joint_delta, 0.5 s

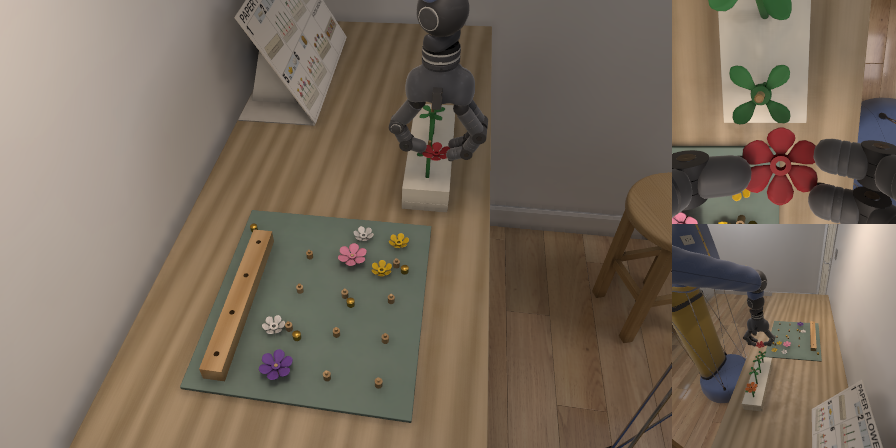R joints 93 45 -118 117 -67 -8 -29, 614 -245 153, -4 0 -100, -99 -16 4, 36, tips 0 -32 159, 15 27 160, -15 27 160. Torso joints 900. Base. Camera 427 575 817, 31 -63 -71, -92 -38 -6

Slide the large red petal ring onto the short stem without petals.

R509524497496494508473485t500503499i500497499m500498499 T502 B500500500
